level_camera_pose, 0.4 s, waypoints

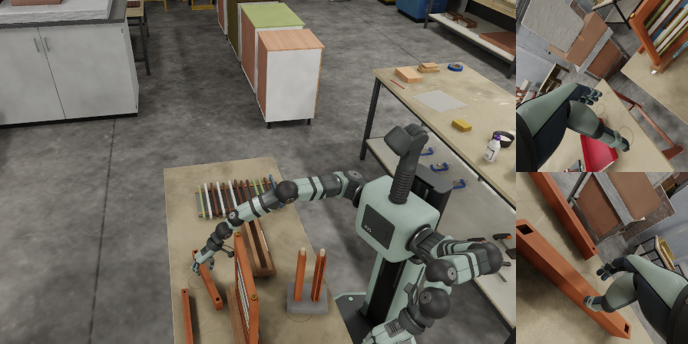R -199 1343 1090, 0 100 -1, -91 -1 -42, 42, tips 12 12 104, 20 67 105, 5 67 105, -9 34 56. L 324 980 554, 1 100 0, 97 -1 23, 81, tips 13 10 103, 18 -89 104, 3 -89 105, -11 -90 102. Base. Camera 1422, 1 61 79, 100 -2 0
R450836522500600499409499458042t500500500i500500500m500500500r500500500 L581745388501600500597499523081t500500500i500500500m500500500r500500500 B500500500

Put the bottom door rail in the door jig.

R451844522500600500410500457042r500501500
